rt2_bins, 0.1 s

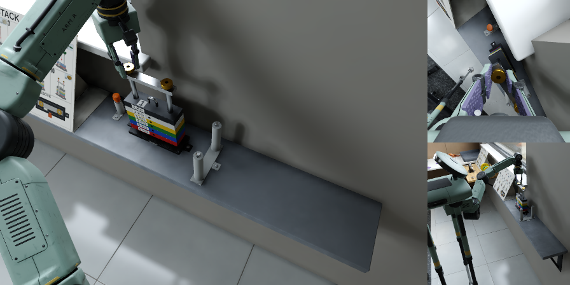R 772 195 266, 1 0 -100, 78 -63 1, 28. Base. Camera 262 -176 806, 54 15 -83, 30 -95 2

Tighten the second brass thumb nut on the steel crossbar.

0 128 128 128 128 127 83 208 128 128 128
